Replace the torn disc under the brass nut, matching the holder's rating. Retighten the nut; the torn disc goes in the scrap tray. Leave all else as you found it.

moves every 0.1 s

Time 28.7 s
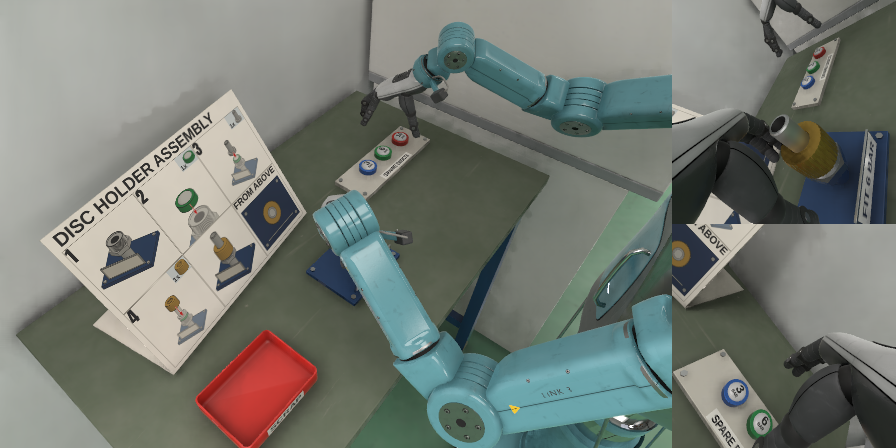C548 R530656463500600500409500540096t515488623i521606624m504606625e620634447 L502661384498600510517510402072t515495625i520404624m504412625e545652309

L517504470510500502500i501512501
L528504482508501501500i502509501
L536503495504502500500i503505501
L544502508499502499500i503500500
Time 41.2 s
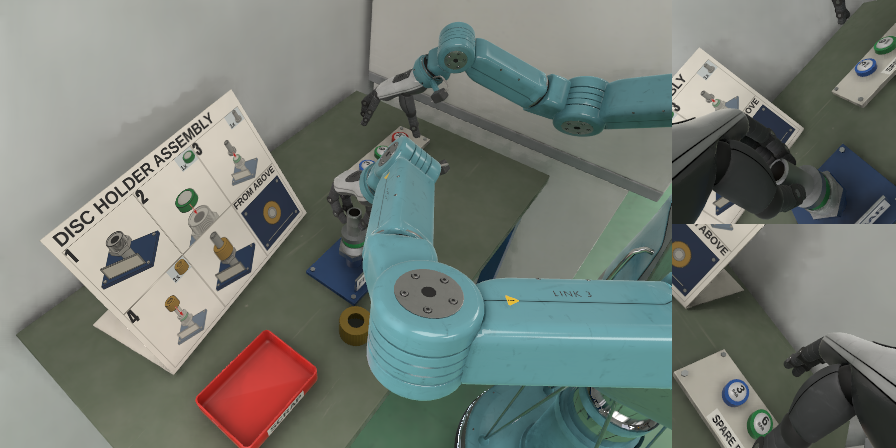C548 R531656462500600500409500540096t515488623i521606624m504606625e620633447 L510655394500600500570500429019t515469624i521435625m504436624e520592304

hold
Lm501507498
L500498500
L500492499
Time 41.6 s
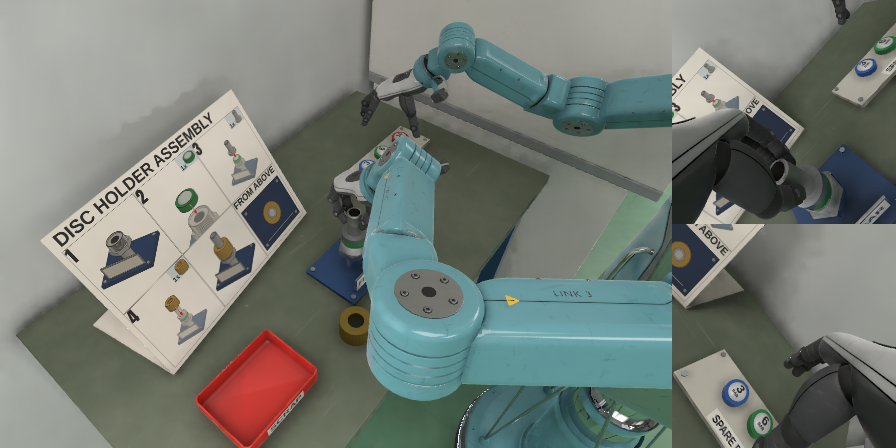C548 R530656463500600500409500540096t515488623i521606624m504606625e620633447 L510654393500600500570500429019t515469624i521435625m504436625e520592304

L498485497500499500500
L489483486500496500500e501489487
L478486472500492500500e502492476
L471494463500489500500e504497469
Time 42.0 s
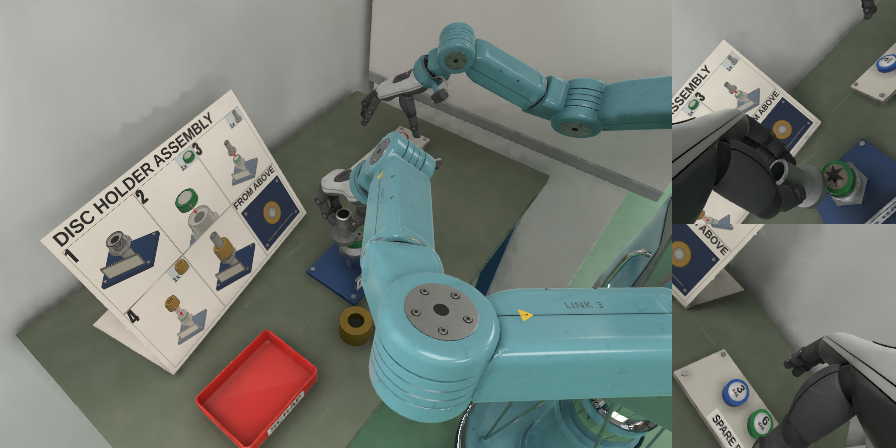C548 R530656463500600500409500540096t515488623i521606624m504606625e620634447 L503649385500600500576500435019t515469624i521435625m504436625e521589298

L469503461500488500500
L473518466499490500500
L479533473499492500500
L487544484500495500500
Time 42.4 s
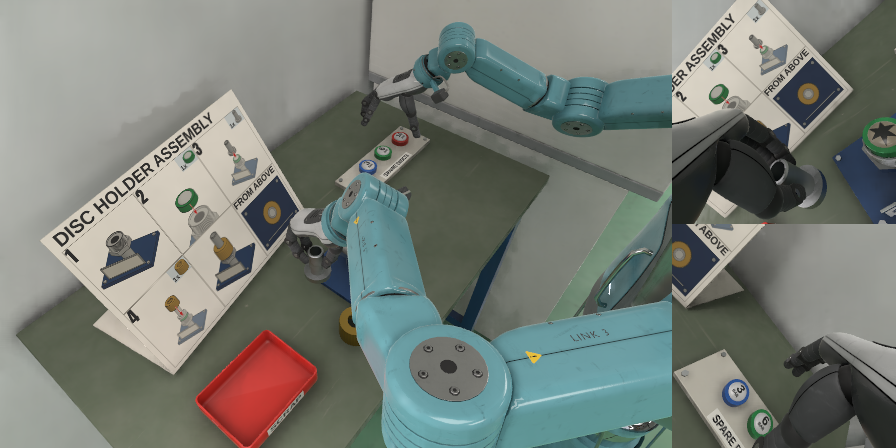C548 R530656463500600500409500540096t515488623i521606624m504606625e620634447 L492658372500600500584500446019t515469624i521435625m504436625e522592288

L494548493
L499543498e498516508
L501534500
L501522500
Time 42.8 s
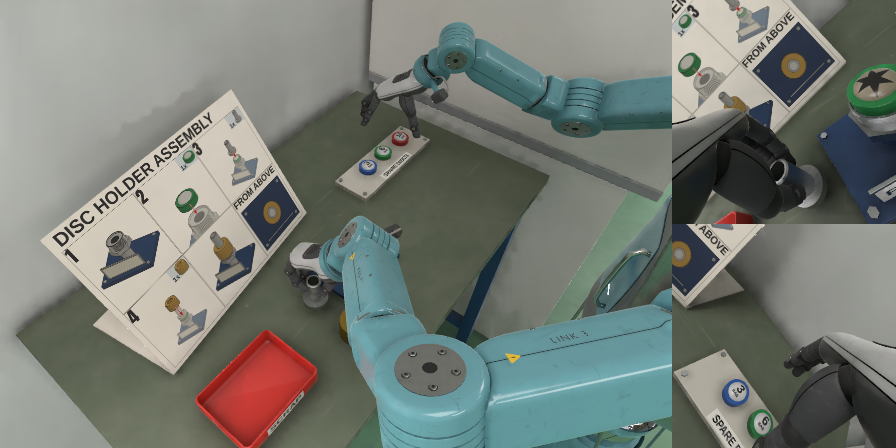C548 R530656463500600500409500540096t515488623i521606624m504606625e620634447 L492676371500600500585500447019t515469624i521435625m504436625e522600290

L500512500
L500505500
hold
hold
L500500500t501485496i499512497m500505498
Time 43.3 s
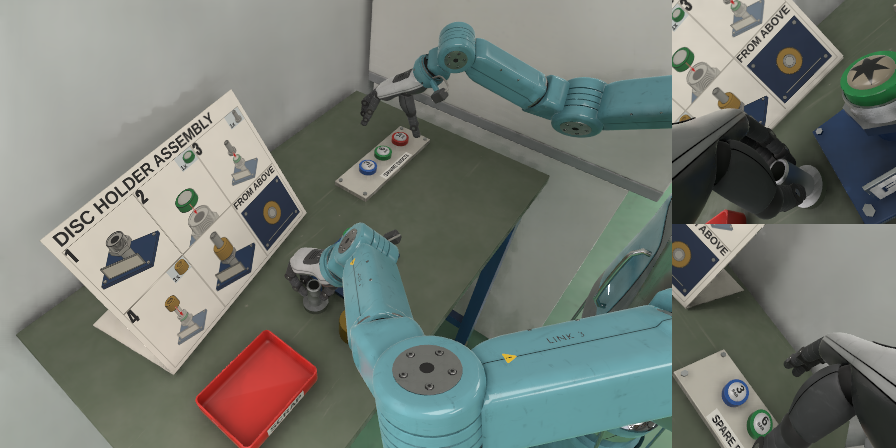C548 R530656463500600500409500540096t515488623i521606624m504606625e620634447 L492678371500600500585500447019t515469624i521435625m504436625e522601290

Lt500495499i500504499m500502499
Lt500501500i500499500m500499500
Li500498500m500498500
Lt500501500i500498500m500498500
Lt500501500i500498500m500497500
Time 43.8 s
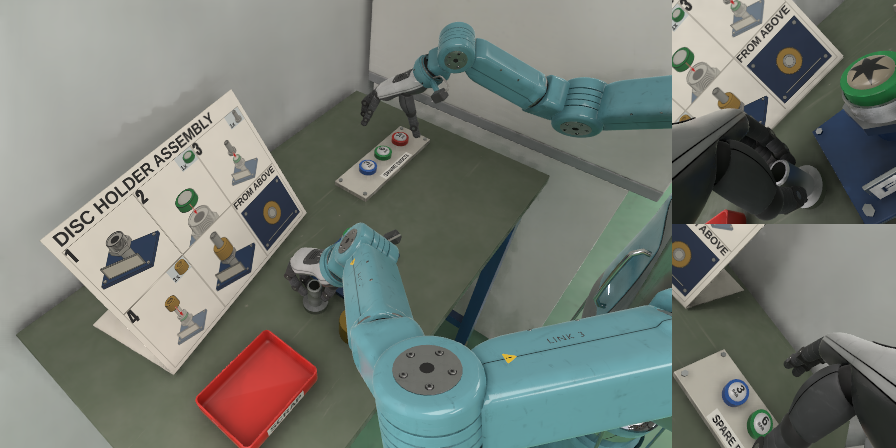C548 R531656462500600500409500540096t515488623i521606624m504606625e620634447 L492678371500600500585500447023t515472624i521433625m504434625e522601290

Lt500506500i500495500m500494500
Lt500513500i500489500m500489500
Lt500516500i500484500m500485500
Lt500513500i500488500m500488500
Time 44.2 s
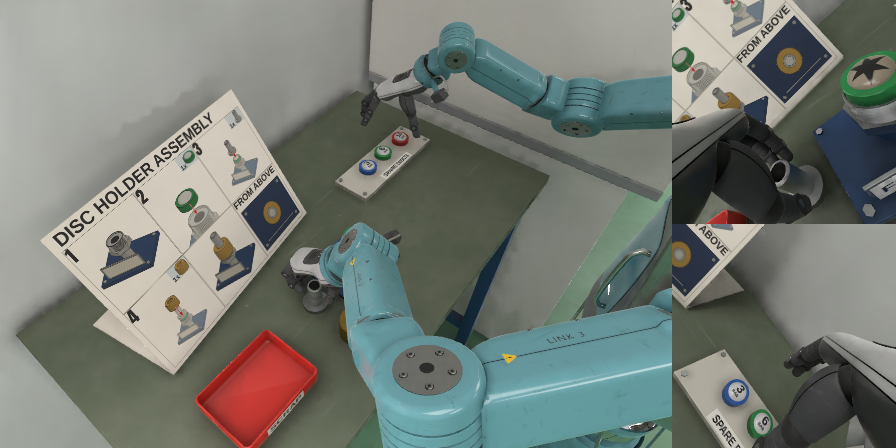C548 R531656462500600500409500540096t515488623i521606624m504606625e620634447 L492678371500600500585500447046t515483624i521422625m504423625e522601290

hold
hold
hold
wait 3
L500499500
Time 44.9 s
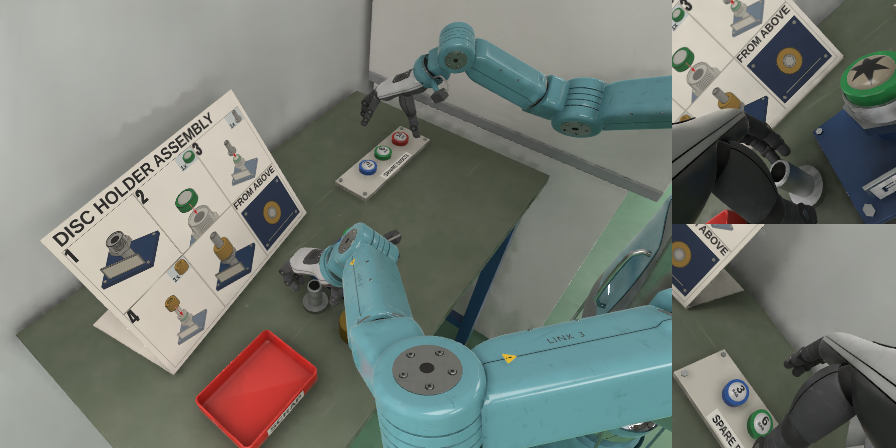C548 R531656462500600500409500540096t515488623i521606624m504606625e620634447 L492678371500600500585500447060t515491624i521416625m504416625e522601290

L500497500
L500495500
L500491500
L500485500
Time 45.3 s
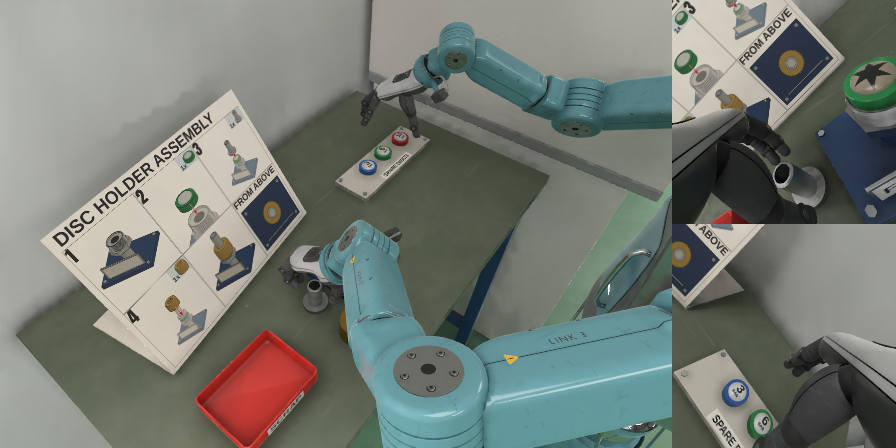C548 R530656462500600500409500540096t515488623i521606624m504606625e620634447 L492676371500600500585500447060t515491624i521416625m504416625e522601290

L501474501
L502465502
L508462510500501500500e499482504
L515467520499502500500
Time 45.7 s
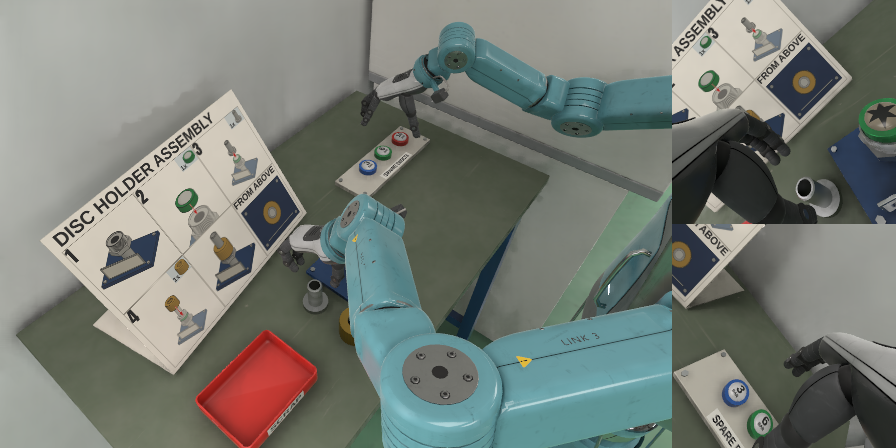C548 R530656462500600500409500540096t515488623i521606624m504606625e620634447 L493662373500600501584501446060t515491624i521416625m504416625e522595289

L523478529499503500500
L527490535500504500500
L527497535500505500500
L525501532500504500500e498498532
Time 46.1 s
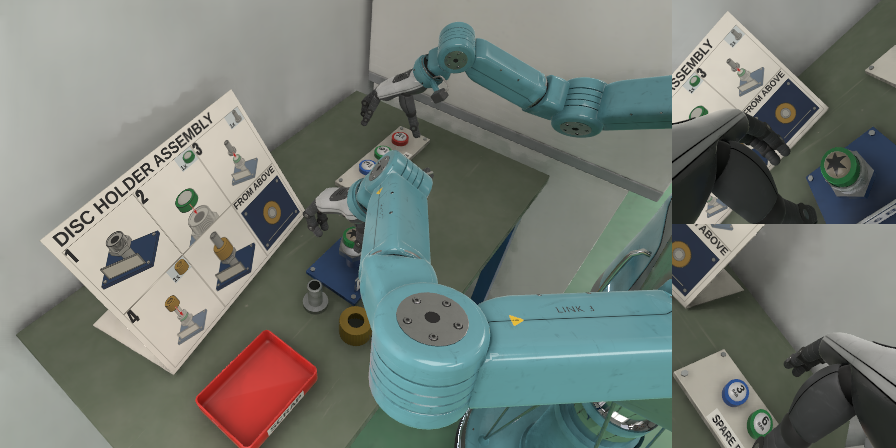C548 R531656463500600500409500540096t515488623i521606624m504606625e620634447 L504656386500600500581500441060t515491624i521416625m504416625e520592300

L518503523
L511505514500502500500
L505504506
hold
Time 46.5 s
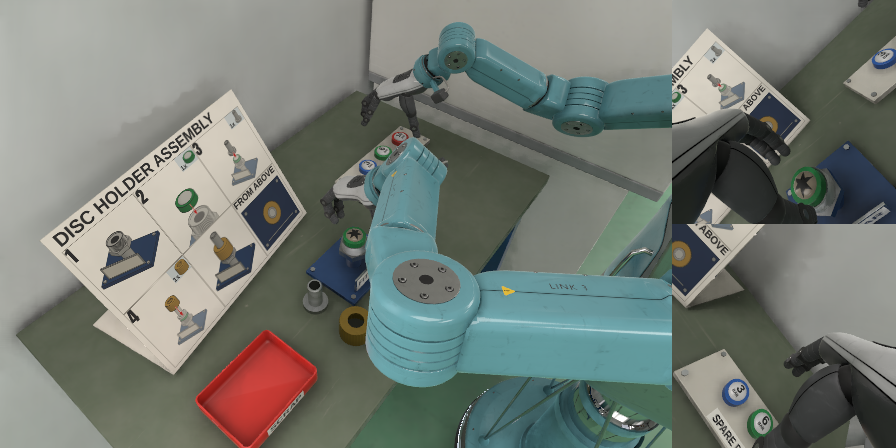C548 R531656462500600500409500540096t515488623i521606624m504606625e620634447 L510658394500600500579500439060t515491624i521416625m504416625e520592307

hold
L500505500t500496500i500503500m500503500
L500510500i500502500m500501500
L500515500t501489500i499507500m500503500
